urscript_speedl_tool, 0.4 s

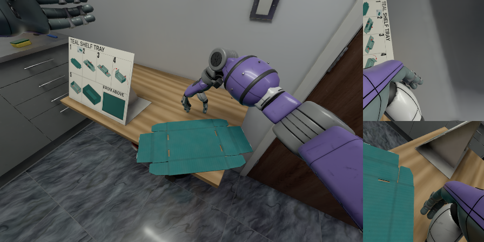R 60 397 450, 16 98 -8, -92 18 34, 56, tips 15 11 125, 21 82 126, 4 82 125, -12 83 122. L -183 21 334, 88 -12 45, 39 -35 -85, 96, tips 15 12 123, 21 -106 124, 4 -106 125, -13 -107 122. Base. Head 0 46. Camera 476, 0 72 69, 100 0 0

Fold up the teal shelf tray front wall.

speedl(in_tool([0.000, 0.000, 0.000, 0.00, 0.00, 0.00]), a=5) # right
rq_move(105) # right
set_thumb([0.000, 0.000, 0.000]) # right
set_index([0.000, 0.000, 0.000]) # right
set_middle([0.000, 0.000, 0.000]) # right
set_ring([0.000, 0.000, 0.000]) # right
speedl(in_tool([0.000, 0.000, 0.000, 0.00, 0.00, 0.00]), a=5) # left
rq_move(0) # left
set_thumb([0.000, 0.000, 0.000]) # left
set_index([0.000, 0.000, 0.000]) # left
set_middle([0.000, 0.000, 0.000]) # left
set_ring([0.000, 0.000, 0.000]) # left
set_base([-0.051, -0.141, 0.145])
set_head([0.00, 0.00])
